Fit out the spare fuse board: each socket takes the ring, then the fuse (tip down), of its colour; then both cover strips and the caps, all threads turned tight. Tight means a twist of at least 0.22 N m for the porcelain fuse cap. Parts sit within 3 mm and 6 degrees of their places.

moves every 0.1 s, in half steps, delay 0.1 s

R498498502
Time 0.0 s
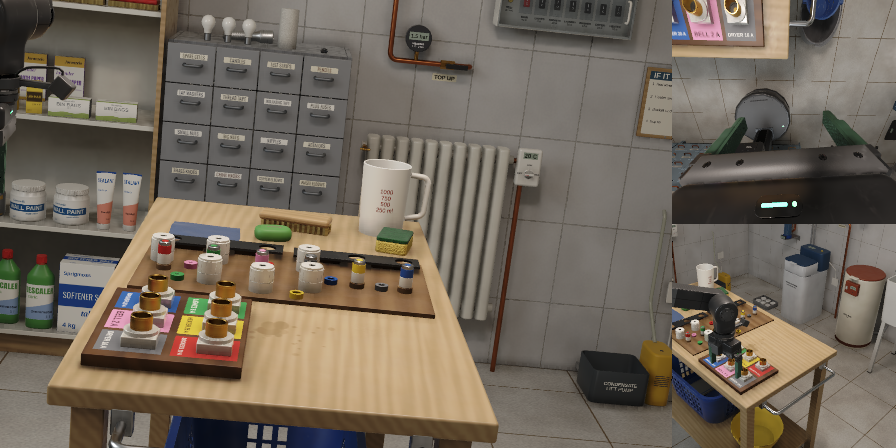C514 R398591600500600500513500401110e324493641

B501502500
B505509499
R500500502 B511518497
B517526496
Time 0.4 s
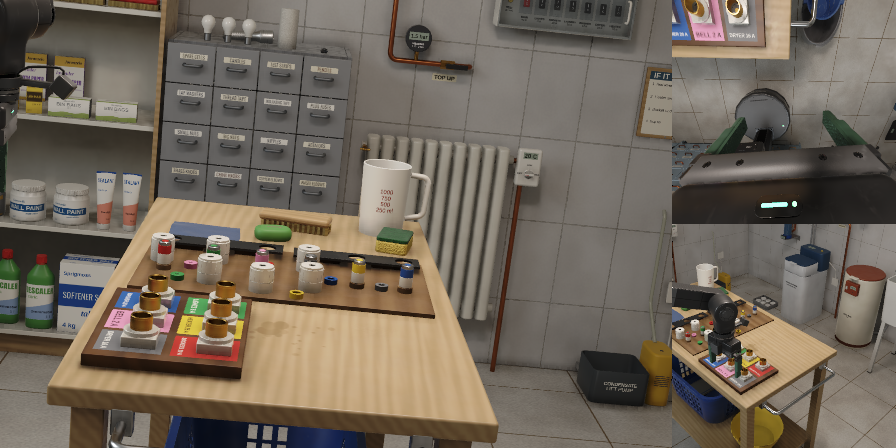C514 R398590601500600500513500401110e325493643

B522534495
B526541494
B530547493
B533552492
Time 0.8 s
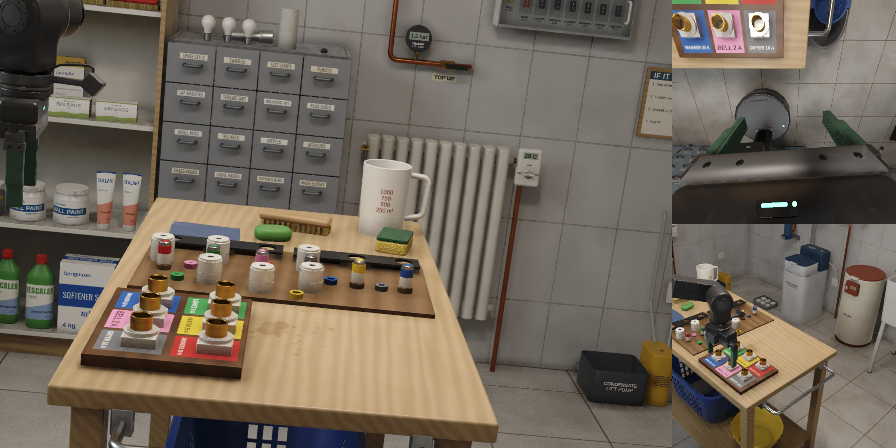C514 R405591616500600500511500401110e332493657

B535556492
B537558491
B538558491
B537558491
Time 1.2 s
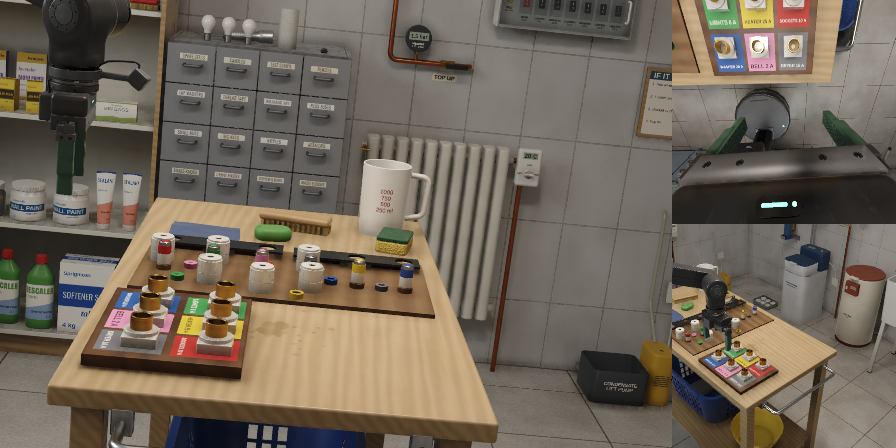C514 R417591639500600500509500400110e344493681

B535556492
R498498502 B533553492
B531548493
B528543494
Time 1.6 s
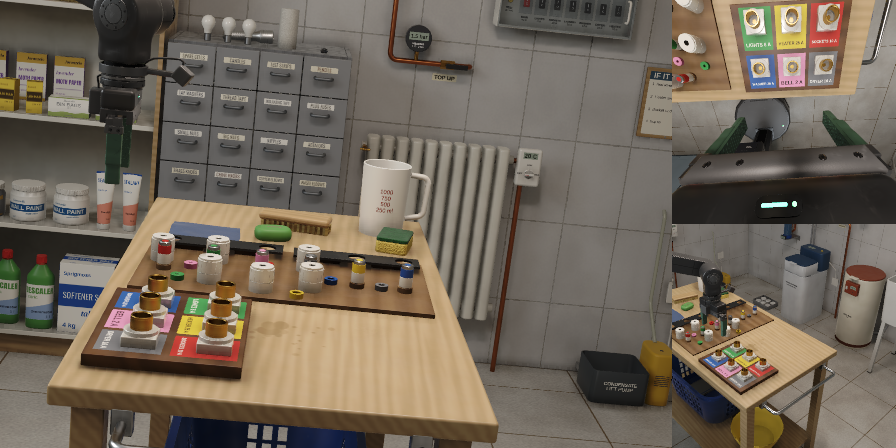C514 R428591661500600500506500400110e357493705

B523536495
B518529496
B513520497
B507512498
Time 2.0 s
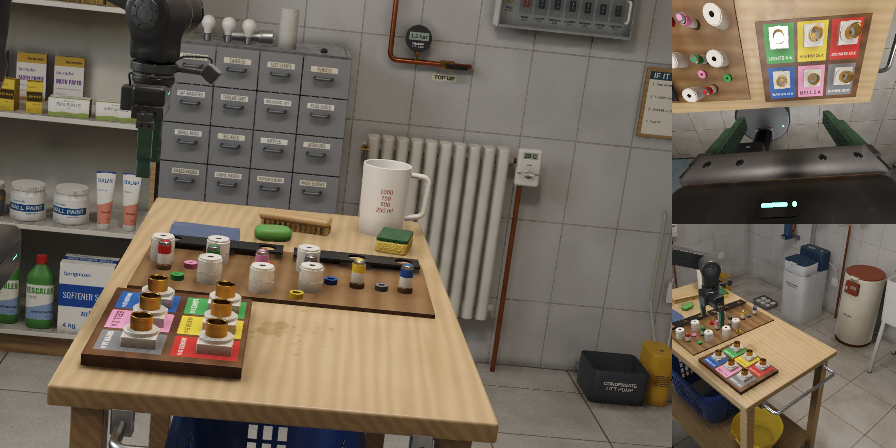C514 R436591675500600500505500400110e366493721

hold
hold
hold
hold
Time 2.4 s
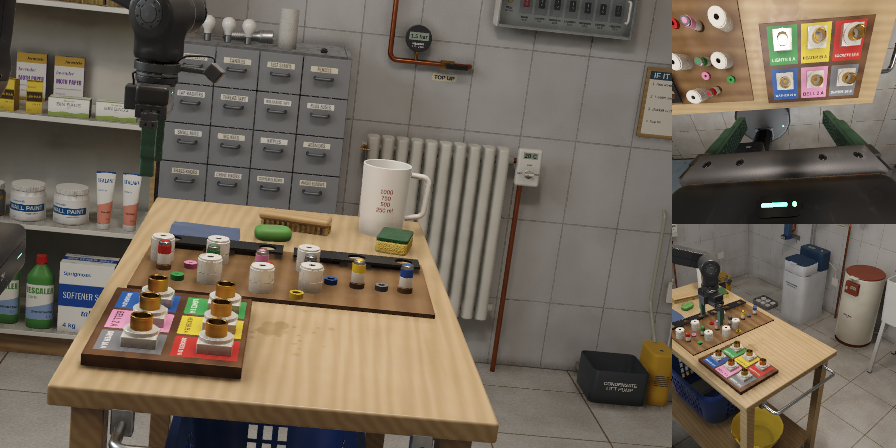C514 R437590676500600500504500400110e368493724

hold
hold
hold
R496492514
R497484530
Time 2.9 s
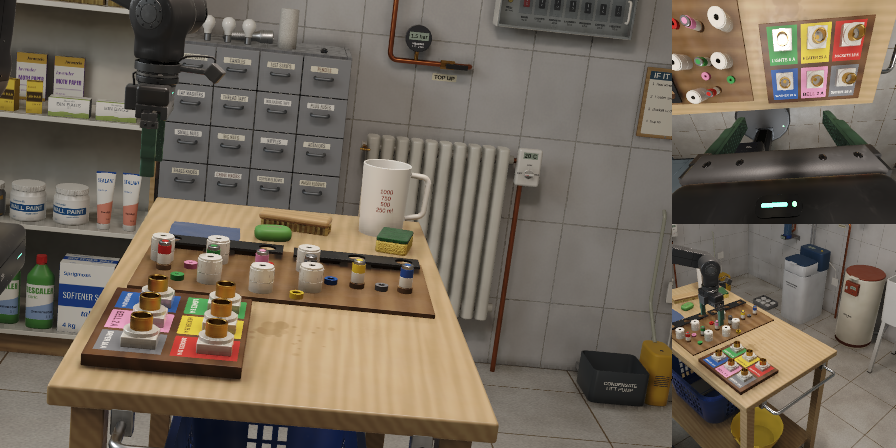C514 R437590676500600500504500400110e368493724

R494470554
R492458574
R490450587
R488450593
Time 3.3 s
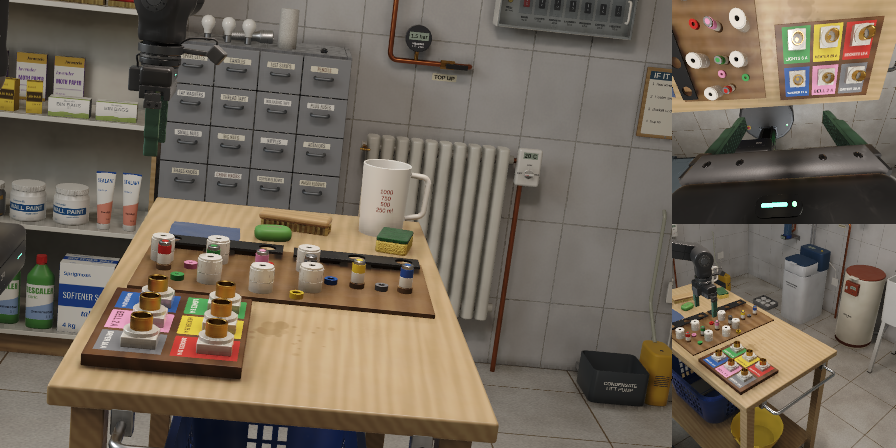C514 R436584689500600500504500400110e361491729

R490450593
R490450591
R491456580
R493464566
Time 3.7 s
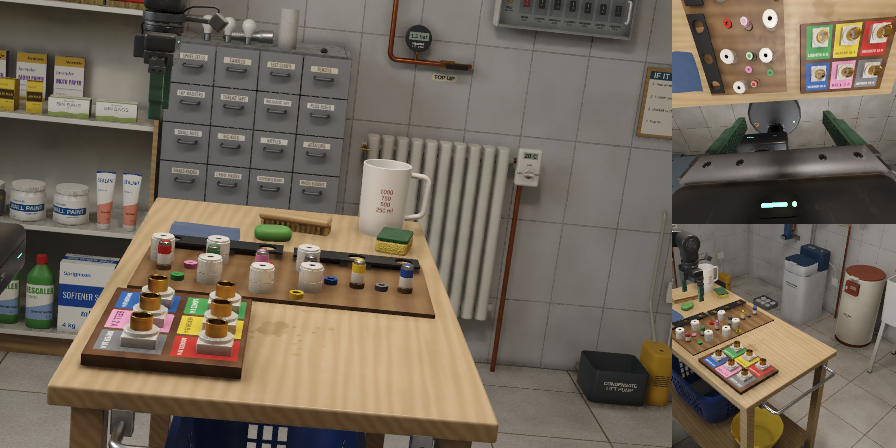C514 R434573708500600499504499400110e350490734

R497474544
R497484526
R499494512
hold
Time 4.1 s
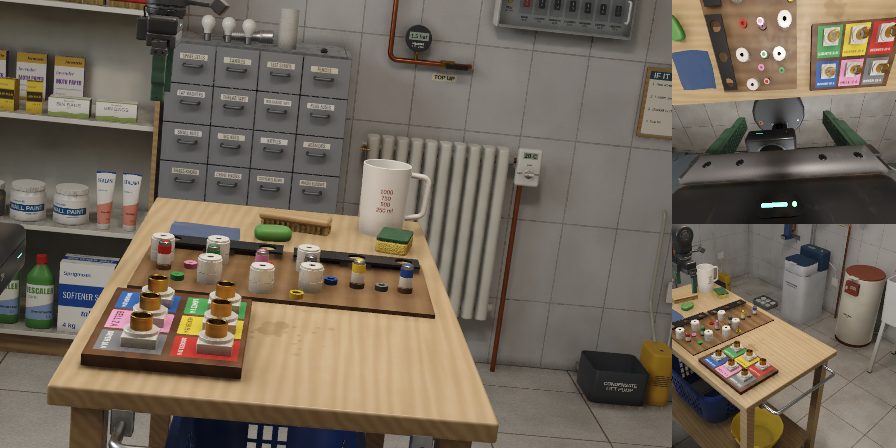C514 R433568717500600500504500400110e345489735

hold
hold
hold
B504500500
B516502500
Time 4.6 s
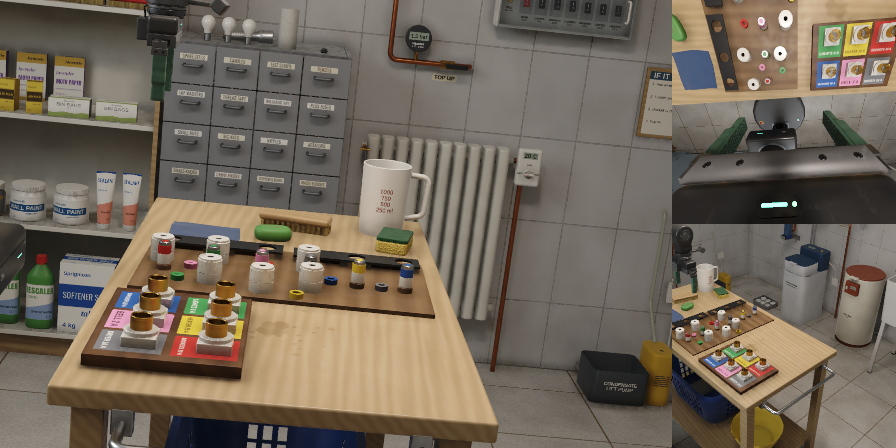C514 R433568717500600500504500400110e345489735

B532505499
B545507499
B549507499
B545506499
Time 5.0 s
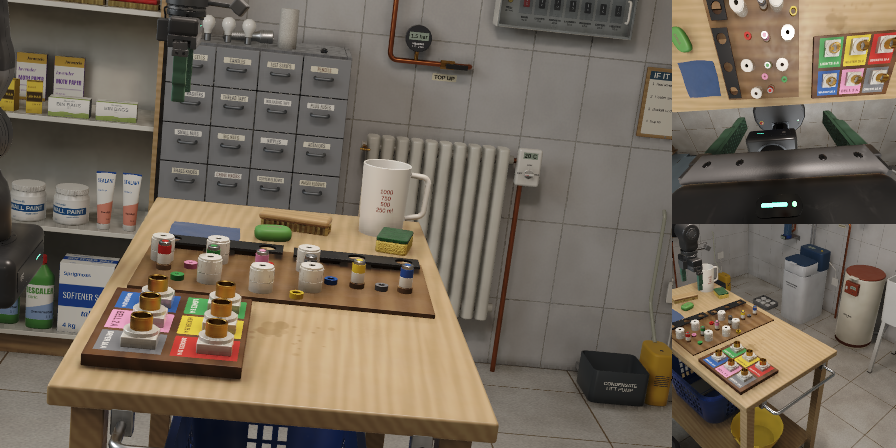C514 R444568719500600500504500400110e357489737

B533504499
B516502500
hold
R490496499
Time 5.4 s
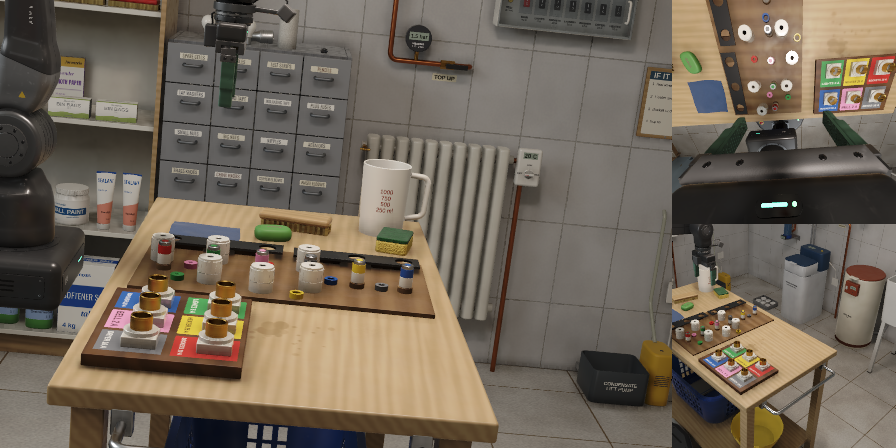C514 R460569721499600500504500400110e371489740

hold
hold
hold
hold
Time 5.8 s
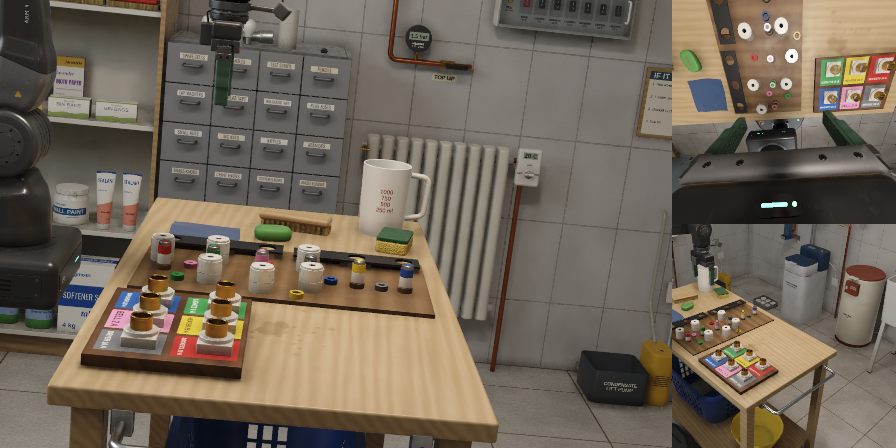C514 R458568721500600500504500400110e370489740

hold
R486502497500500500460
R473510493500500500460
R457532489500500500460
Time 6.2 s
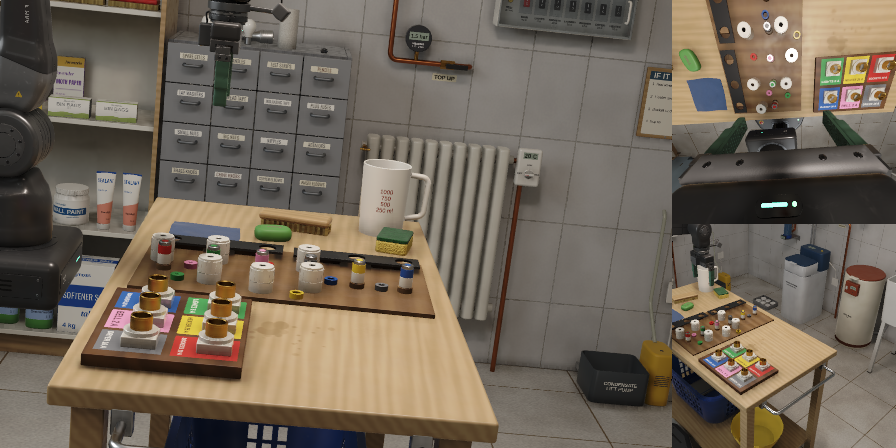C514 R457569721500600500504500400110e370489740

R449558487500500500460
R455584489500500500460
R469598493500500500470
R482604496
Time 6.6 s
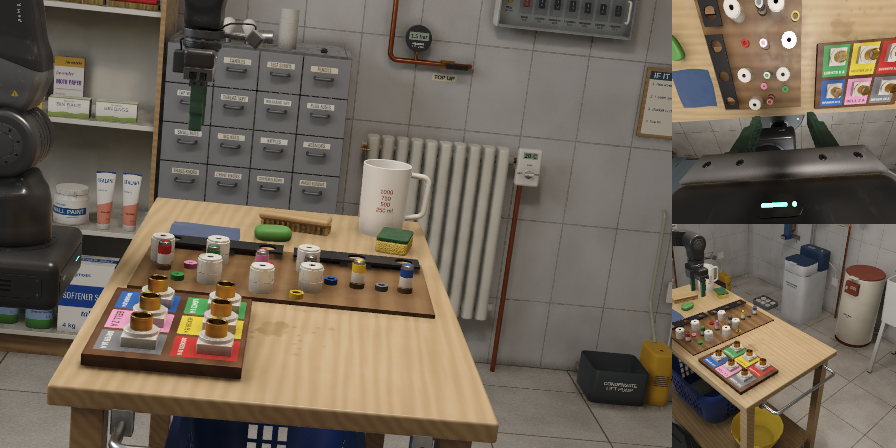C514 R448583718500600500504500400054e365489740

R490606497
R494606497
R496606500
R498606500
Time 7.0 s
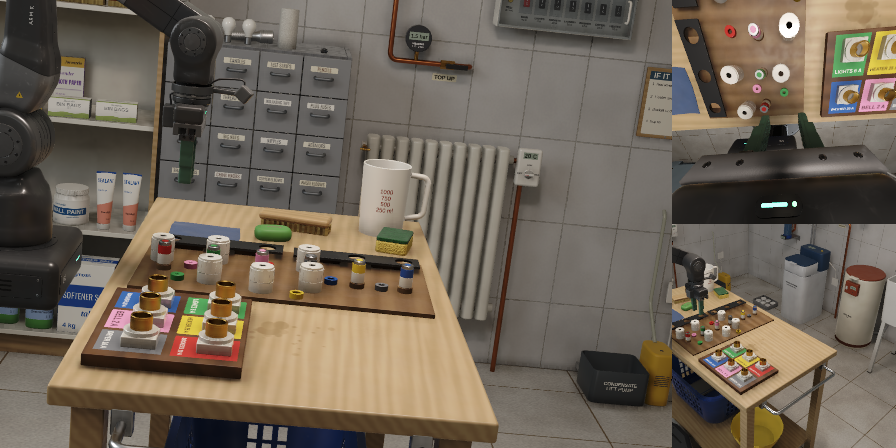C514 R446606718500600500504500400040e375490739

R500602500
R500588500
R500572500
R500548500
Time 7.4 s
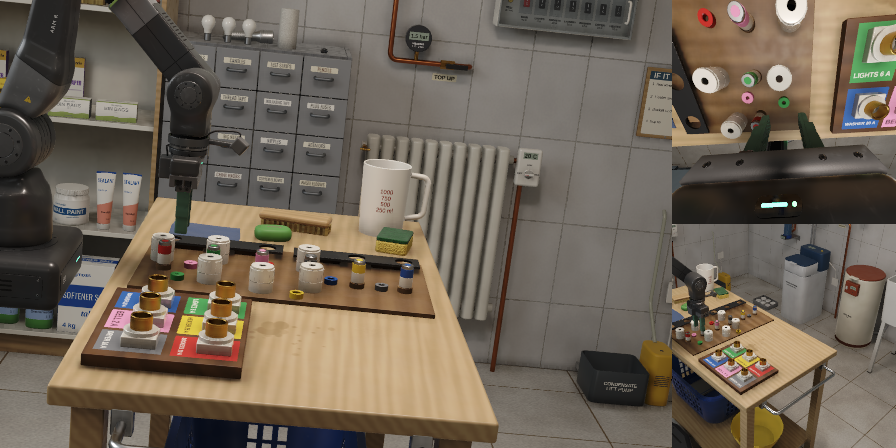C514 R446627718499600500504500400040e393493738

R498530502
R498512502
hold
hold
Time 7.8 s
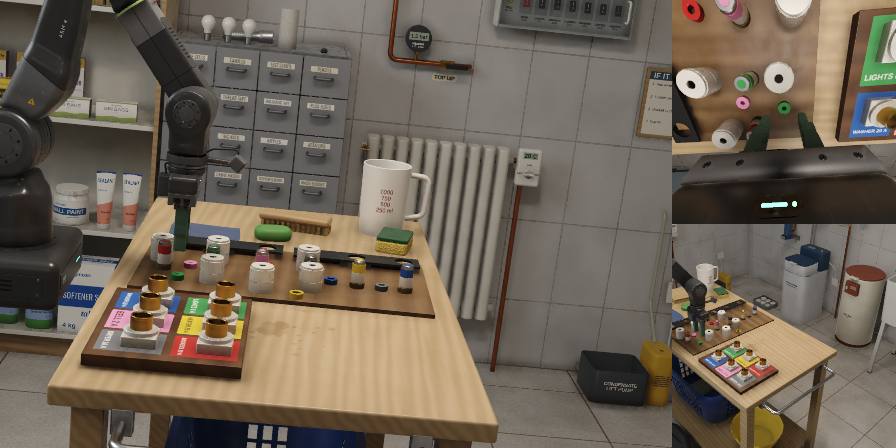C514 R446632718500600500504500400040e401495737

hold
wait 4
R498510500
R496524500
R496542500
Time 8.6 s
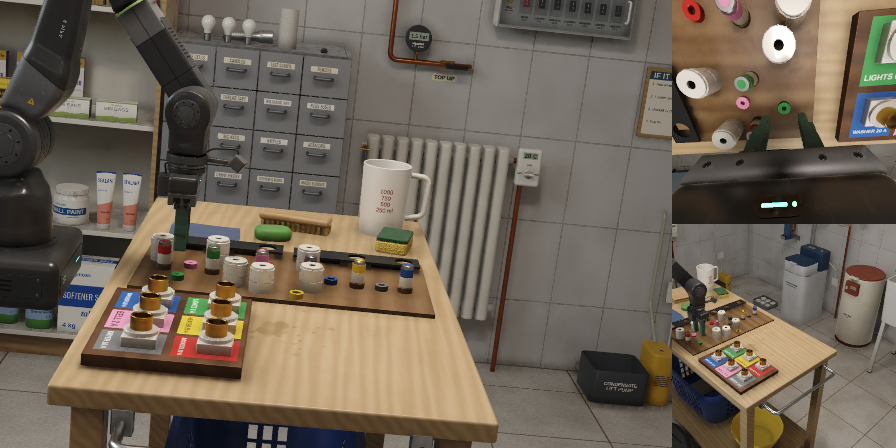C514 R446633718500600500504500400040e402495737

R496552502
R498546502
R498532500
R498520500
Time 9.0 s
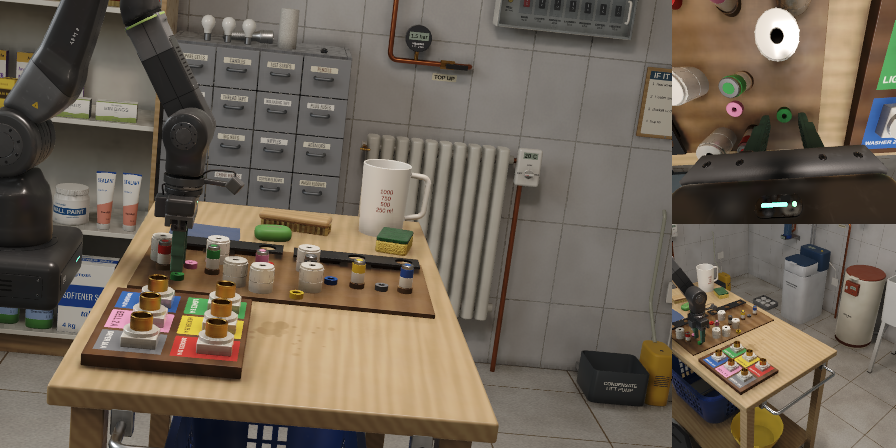C514 R445643718500600500504500400040e413499736

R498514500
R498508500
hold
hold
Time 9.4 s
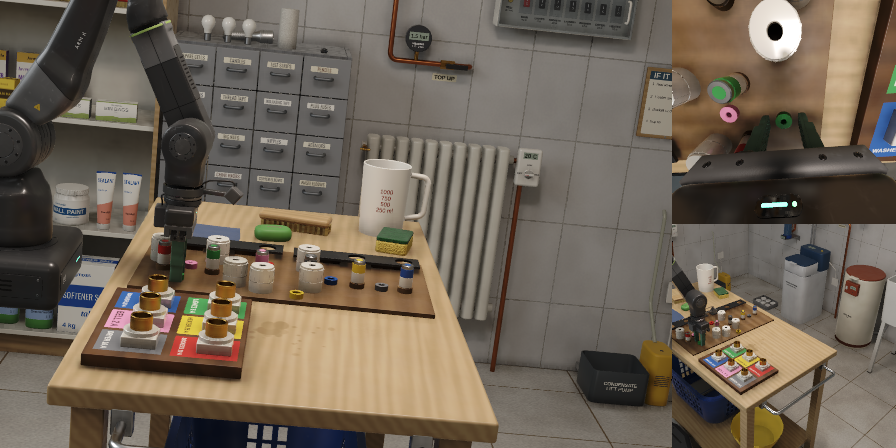C514 R445646718500600500504500400040e417501736

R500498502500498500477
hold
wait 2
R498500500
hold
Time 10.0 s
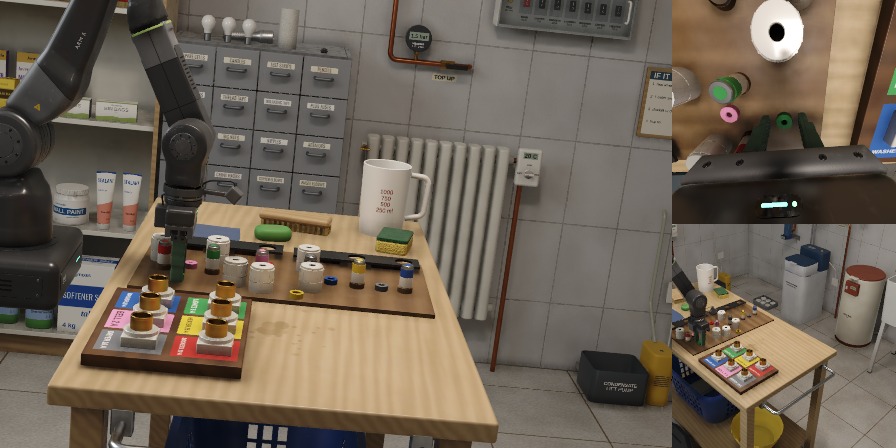C514 R445646718500600500505500400040e417501736

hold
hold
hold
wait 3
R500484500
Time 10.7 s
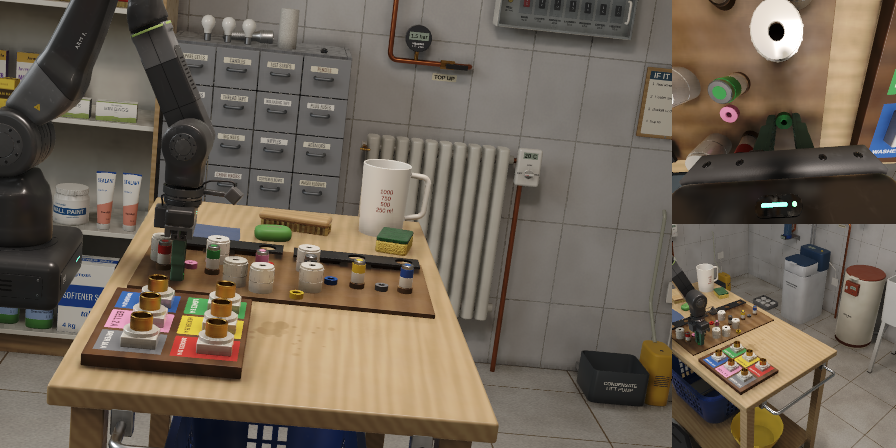C514 R445646718500600500505500400023e417501736

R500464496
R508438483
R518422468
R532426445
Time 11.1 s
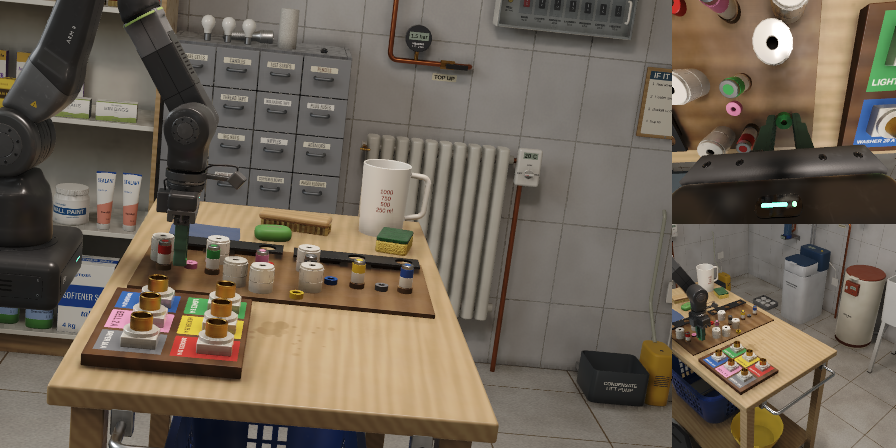C514 R447637715500600500505500400023e409498736

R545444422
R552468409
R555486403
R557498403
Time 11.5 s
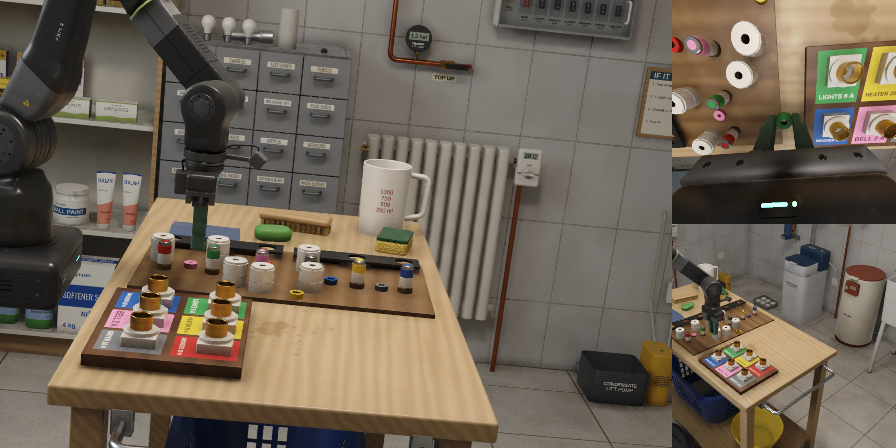C514 R456626699500600501505501400023e404496730

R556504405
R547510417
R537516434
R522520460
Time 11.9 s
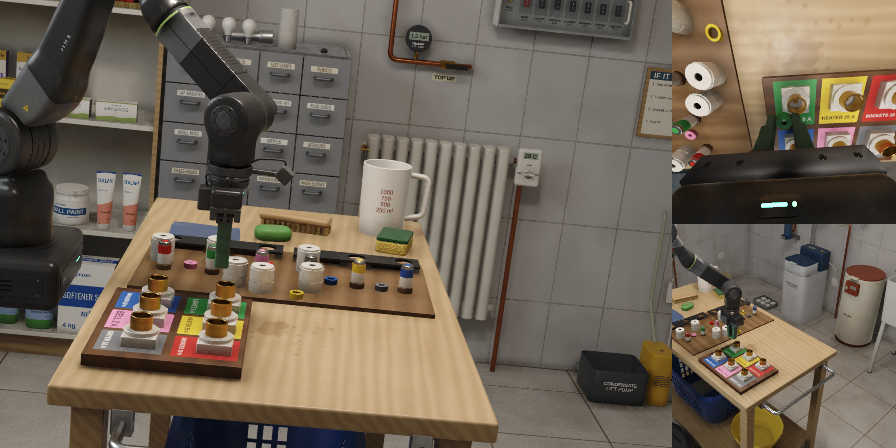C514 R467628679499600501505501400023e415503720

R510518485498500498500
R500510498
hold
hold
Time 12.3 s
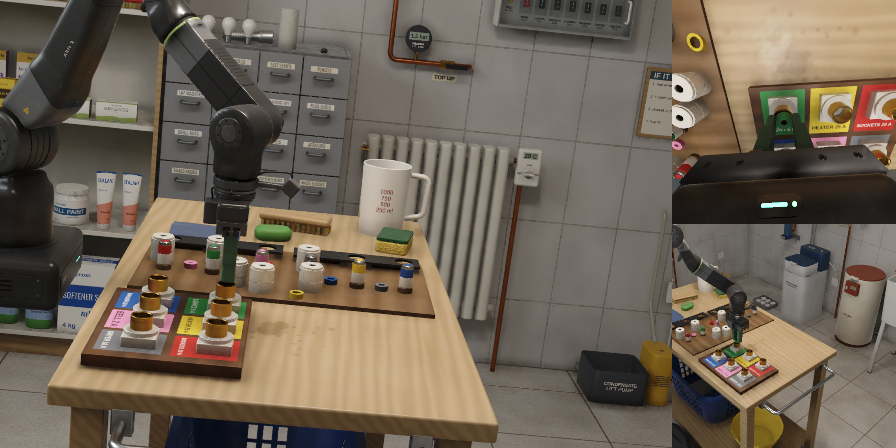C514 R470631676500600500505500400023e419506716

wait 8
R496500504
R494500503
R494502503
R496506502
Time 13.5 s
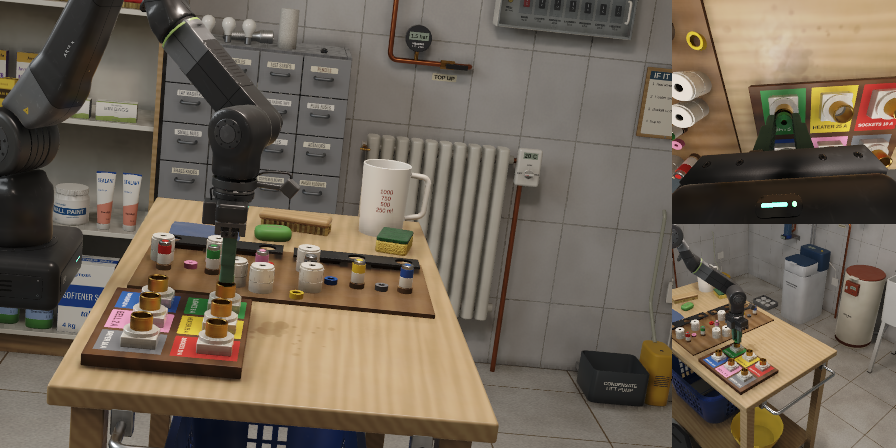C514 R469632676500600500505500400023e419506716

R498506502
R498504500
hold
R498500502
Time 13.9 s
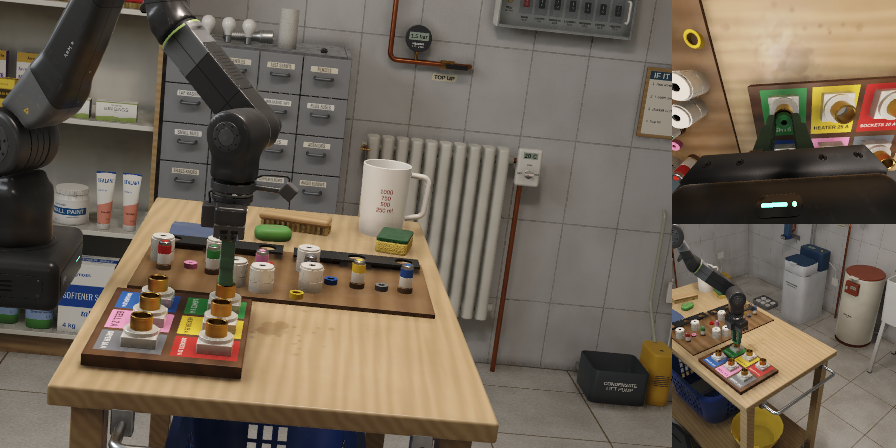C514 R469633676500600500505500400023e420506716

hold
hold
R498500502500500500517
hold
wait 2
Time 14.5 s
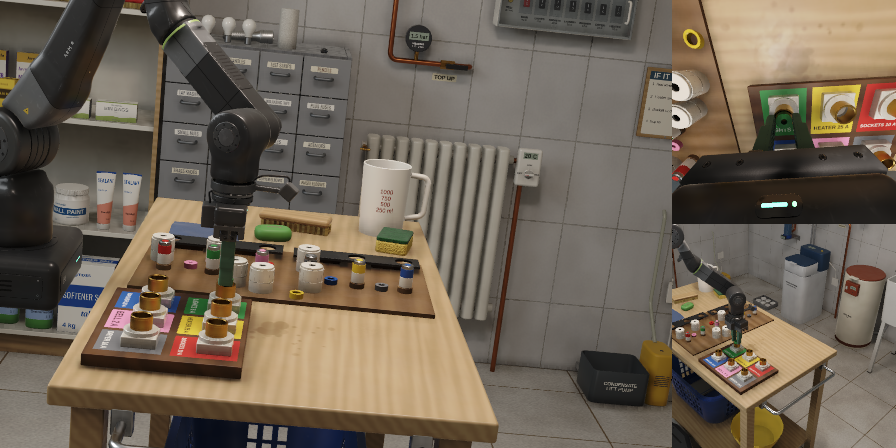C514 R469633676500600500505500400035e420506716

hold
hold
R497488508
R492478519
R483474546
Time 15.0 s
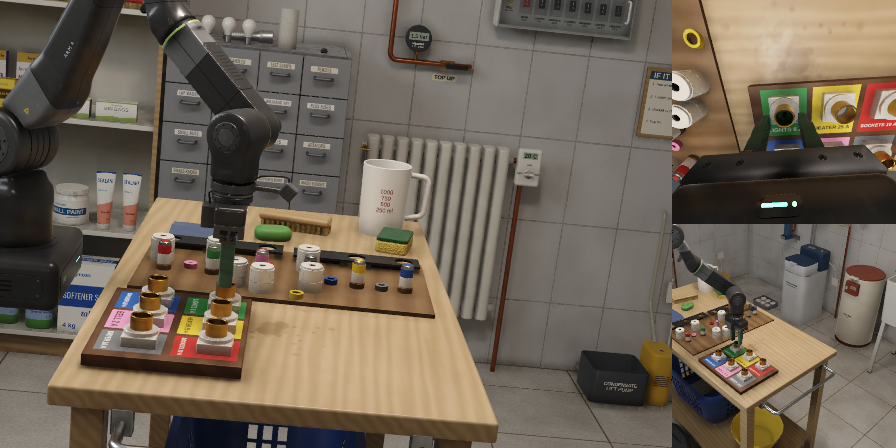C514 R469632676500600500505500400040e420506716

R474478572
R468484591
R465492599
R465496601
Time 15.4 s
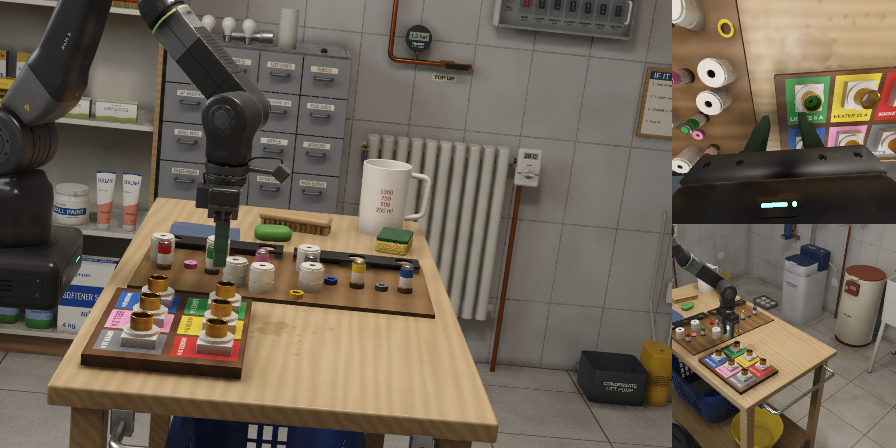C514 R464628690500600500505500400040e413501725

R467498599
R465498601
R465500601
R465502599
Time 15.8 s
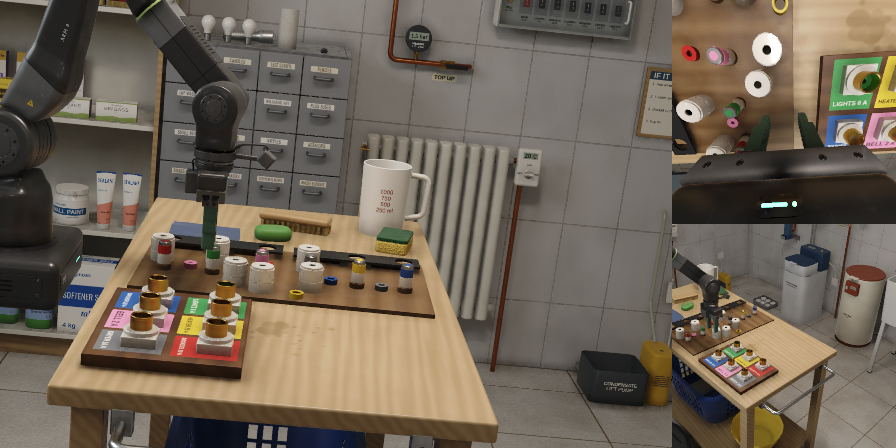C514 R457628711500600499505499400040e405496735

R468504593
R473508582
R479514564
R486516541
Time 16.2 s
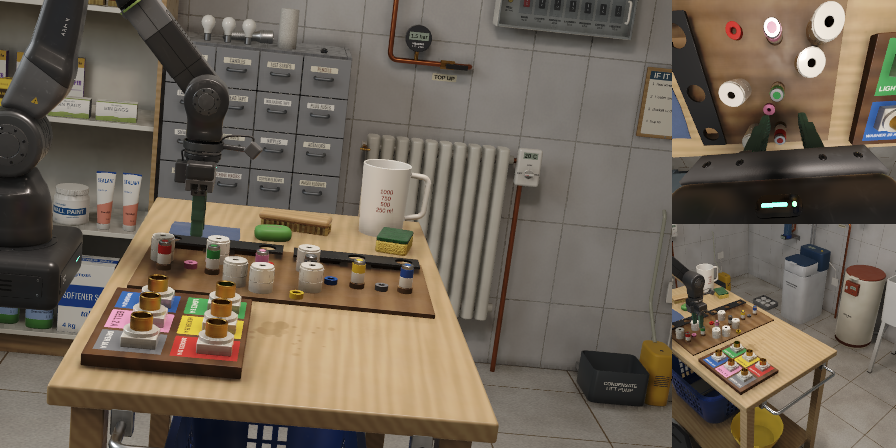C514 R451629731500600499505499400040e399494743

R492514521
R497508508
hold
R500500500
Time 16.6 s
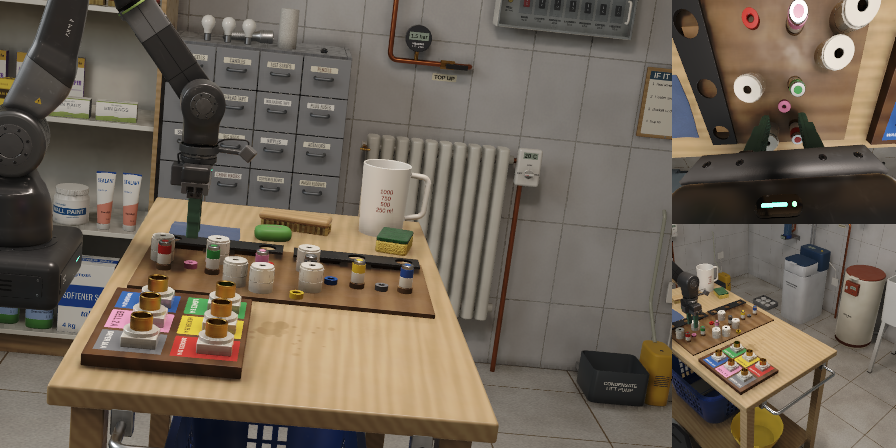C514 R449632737500600500505500400040e400495745

hold
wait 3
R500500498
hold
hold
